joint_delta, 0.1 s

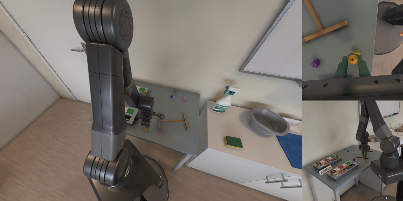R joints 58 37 124 0 19 -91, 155 -279 73, 0 0 -100, -54 84 0, 22. Torso joints 480. Base. Head -43 50. Camera -114 -54 737, 47 -44 -76, -69 -73 0

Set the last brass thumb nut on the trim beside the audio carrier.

R420490477501533493490 B500500500
